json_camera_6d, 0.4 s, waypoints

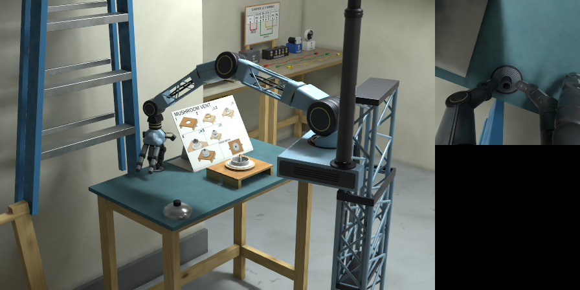R -287 87 2991, 1 94 33, -37 31 -87, 35, tips 0 -31 176, 30 119 162, 0 27 178, -30 125 157. Camera 1989, 0 -94 -34
{"arm": {"position": [-0.287, 0.087, 2.991], "rotation": [0.927, 0.120, -0.354, -0.374, 0.312, -0.873], "gripper": 0.035, "thumb": [0.000, -0.031, 0.176], "index": [0.030, 0.119, 0.162], "middle": [0.000, 0.027, 0.178], "ring": [-0.030, 0.125, 0.157]}}

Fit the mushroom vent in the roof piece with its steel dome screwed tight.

{"arm": {"position": [-0.288, 0.087, 2.992], "rotation": [0.925, 0.122, -0.361, -0.381, 0.311, -0.871], "gripper": 0.006, "thumb": [0.000, -0.022, 0.176], "index": [0.030, 0.124, 0.156], "middle": [0.000, 0.018, 0.178], "ring": [-0.030, 0.124, 0.157]}}
